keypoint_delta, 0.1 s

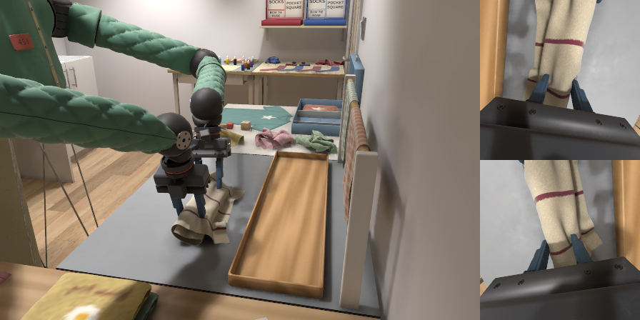R -118 443 776, 12 97 22, 97 -7 -22, 42. L -85 443 921, 2 97 -26, -97 7 21, 42. Base. Camera 494, 0 38 93, 100 1 0

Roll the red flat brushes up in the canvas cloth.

R500500500506500499495500501 L500500500505499499495500501 B500500500
